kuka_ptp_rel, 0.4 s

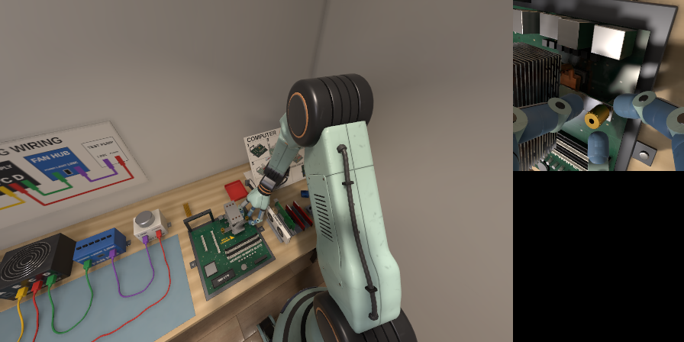R joints 13 29 120 48 43 57, 392 26 52, -1 49 -87, -36 -81 -46, 29, tips 0 -22 147, 19 11 147, -20 11 146. Torso joints 292. Base. Camera 43 171 697, 63 -33 -70, -47 -88 0

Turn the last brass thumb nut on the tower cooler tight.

PTP_REL {A1 0.09, A2 0.07, A3 -0.02, A4 0.19, A5 0.13, A6 -48.45}
GRIP(29.1)
